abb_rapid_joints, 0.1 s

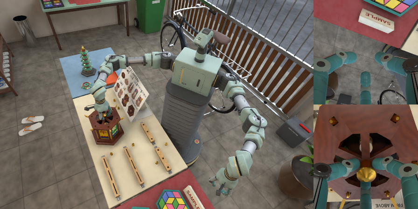R joints 88 60 -86 85 -128 112 -34, 521 -426 218, 0 0 -100, -92 -39 0, 24, tips 0 -19 145, 18 10 146, -17 10 146. L joints 100 36 -93 50 -127 120 -101, 629 368 305, 0 0 -100, 28 -96 0, 34, tips 0 25 147, 22 -13 147, -21 -13 147. Torso joints 389. Base. Camera 1066 175 1241, -60 -25 -76, -46 89 7
T_ROB_R: MoveAbsJ [88.1,59.6,-86.2,84.9,-127.9,112.0,-34.3], vmax, fine, tool0;
T_ROB_R: g_MoveTo 24.0;
T_ROB_R: Set_thumb [0.0,-19.5,145.4];
T_ROB_R: Set_index [17.7,10.5,145.8];
T_ROB_R: Set_middle [-17.3,9.8,145.8];
T_ROB_L: MoveAbsJ [99.9,36.0,-92.7,50.2,-127.1,120.3,-100.5], vmax, fine, tool0;
T_ROB_L: g_MoveTo 34.2;
T_ROB_L: Set_thumb [0.0,25.3,147.0];
T_ROB_L: Set_index [21.7,-12.6,146.5];
T_ROB_L: Set_middle [-21.4,-12.8,146.8];
Set_torso [389.1];
Set_base [0.0,0.0,0.0];

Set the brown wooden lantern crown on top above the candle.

T_ROB_R: MoveAbsJ [88.1,59.6,-86.2,85.0,-127.9,112.0,-34.2], vmax, fine, tool0;
T_ROB_R: g_MoveTo 38.9;
T_ROB_R: Set_thumb [0.0,-27.5,146.4];
T_ROB_R: Set_index [23.5,13.7,145.8];
T_ROB_R: Set_middle [-24.5,14.0,145.7];
T_ROB_L: MoveAbsJ [100.0,36.1,-92.7,50.3,-127.1,120.3,-100.5], vmax, fine, tool0;
T_ROB_L: g_MoveTo 34.3;
T_ROB_L: Set_thumb [0.0,25.4,147.0];
T_ROB_L: Set_index [22.0,-12.1,147.2];
T_ROB_L: Set_middle [-21.4,-12.9,146.8];
